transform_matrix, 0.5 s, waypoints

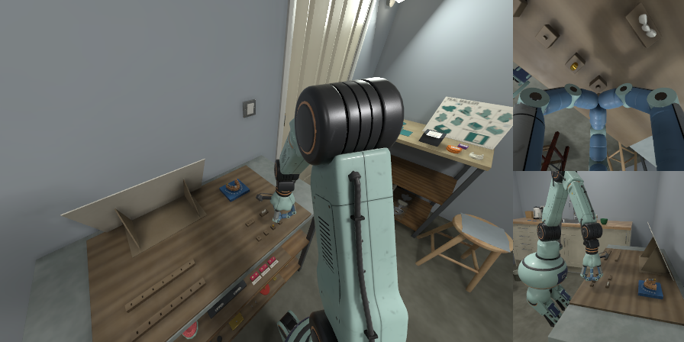R 322 -213 50, -1 1 -100, 31 -95 -1, 3, tips 0 -9 133, 8 4 132, -9 5 133. Base. Camera 41 154 650, 60 -51 -61, -64 -77 0
matrix: 0.952 0.305 -0.009 0.322 0.305 -0.952 0.005 -0.213 -0.007 -0.008 -1.000 0.050; gripper: 0.003; thumb: 0.000 -0.009 0.133; index: 0.008 0.004 0.132; middle: -0.009 0.005 0.133
base: 0.000 0.000 0.000

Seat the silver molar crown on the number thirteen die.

matrix: 0.887 0.461 -0.008 0.366 0.461 -0.887 0.002 -0.211 -0.006 -0.006 -1.000 0.081; gripper: 0.000; thumb: 0.000 -0.008 0.132; index: 0.006 0.003 0.132; middle: -0.007 0.004 0.131
